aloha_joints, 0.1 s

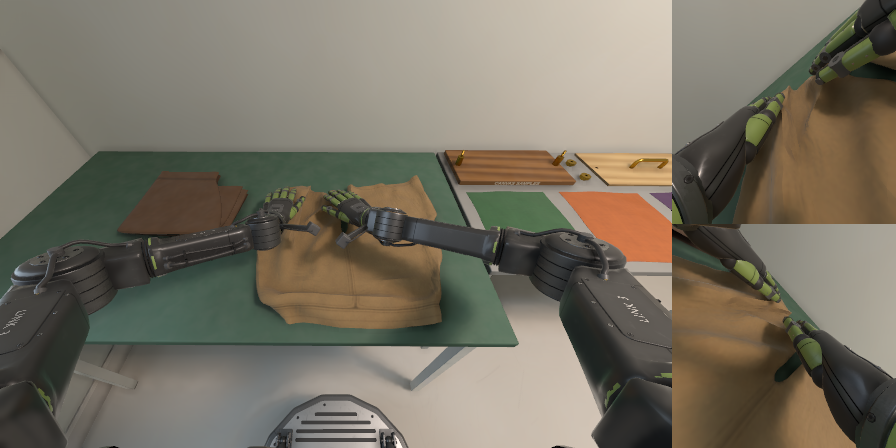R joints 66 28 -92 86 -158 35 -119, 593 -23 754, 27 15 -95, 83 47 31, 30, tips 56 104 74, 27 143 97, 5 154 102, -18 145 97, -40 123 85. L joints 63 35 -89 91 9 -57 84, 608 137 750, 32 1 -95, -95 0 -32, 29, tips 55 -104 74, 27 -143 97, 4 -154 101, -18 -145 97, -40 -123 85. Torso joints 345. Base. Head 0 48. Camera 102 0 1312, 67 0 -75, 0 -100 0
[1.105, 0.605, -1.561, 1.588, 0.159, -0.996, 1.467, 0.31, 0.055, -0.104, 0.074, 0.027, -0.143, 0.097, 0.004, -0.154, 0.101, -0.018, -0.145, 0.097, -0.040, -0.123, 0.085, 1.157, 0.493, -1.600, 1.500, -2.757, 0.610, -2.084, 0.31, 0.056, 0.104, 0.074, 0.027, 0.143, 0.097, 0.005, 0.154, 0.102, -0.018, 0.145, 0.097, -0.040, 0.123, 0.085, 0.345, 0.000, 0.000, 0.000, -0.001, 0.839]

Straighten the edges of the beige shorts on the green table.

[1.087, 0.600, -1.560, 1.578, 0.121, -0.988, 1.487, 0.31, 0.056, -0.104, 0.074, 0.027, -0.143, 0.097, 0.004, -0.154, 0.101, -0.018, -0.145, 0.097, -0.040, -0.124, 0.084, 1.144, 0.489, -1.599, 1.486, -2.770, 0.598, -2.081, 0.31, 0.056, 0.103, 0.074, 0.027, 0.143, 0.097, 0.004, 0.154, 0.102, -0.018, 0.145, 0.097, -0.040, 0.123, 0.085, 0.345, 0.000, 0.000, 0.000, 0.000, 0.839]
